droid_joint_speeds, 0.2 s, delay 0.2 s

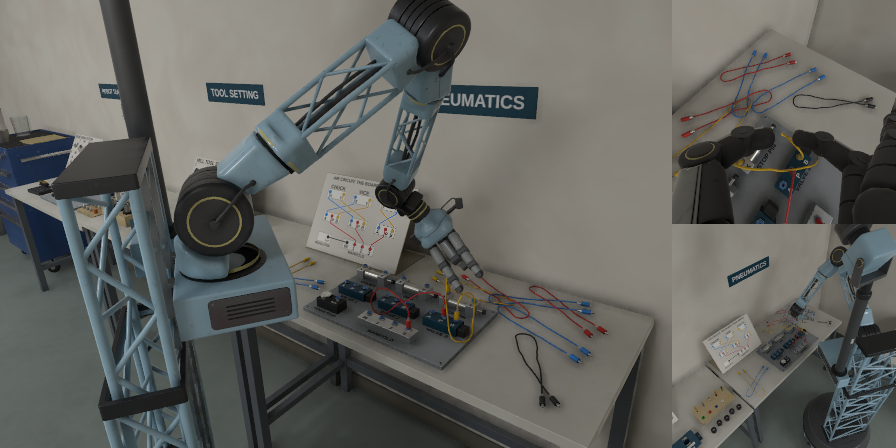R joints 4 52 41 123 66 -63 56, 681 184 198, 61 -29 -74, -42 -91 1, 20, tips 0 -23 157, 30 125 157, 0 21 160, -30 125 157. Torso joints 662. Camera 58 -880 795, 23 90 -37, 96 -27 -6

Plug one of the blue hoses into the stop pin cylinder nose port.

[0.38, -0.09, -0.11, 0.09, -0.80, 0.53, -0.30, 0.86, 0.000, 0.000, 0.000, 0.000, 0.000, 0.000, 0.000, 0.000, 0.000, 0.000, 0.000, 0.000, 0.000]
